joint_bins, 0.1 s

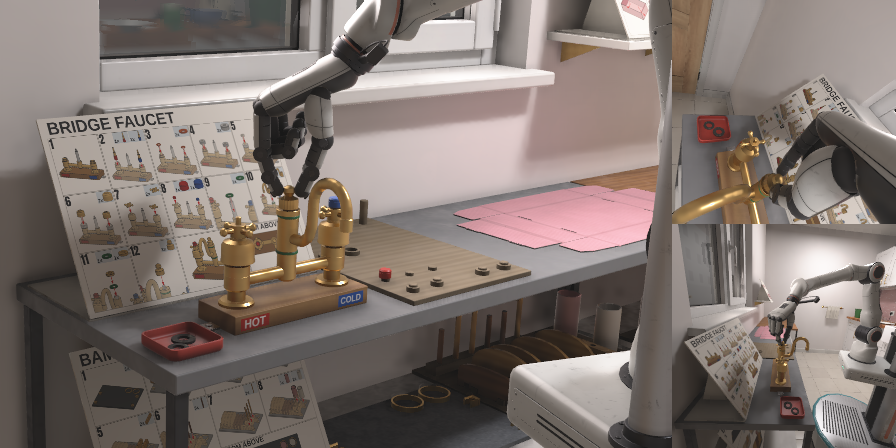R joints -26 9 102 20 50 -69, 541 349 192, 0 1 -100, 46 89 1, 4, tips 20 48 177, 22 84 178, 10 64 99, -14 59 88, -30 58 79. Torso joints 407. Base. Camera -928 921 559, 88 -39 -26, -39 -92 4

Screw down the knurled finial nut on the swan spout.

128 128 128 128 128 128 19 127 127 128 129 129 128 128 128 128 128 128 128 128 128 128 128 128 128 128
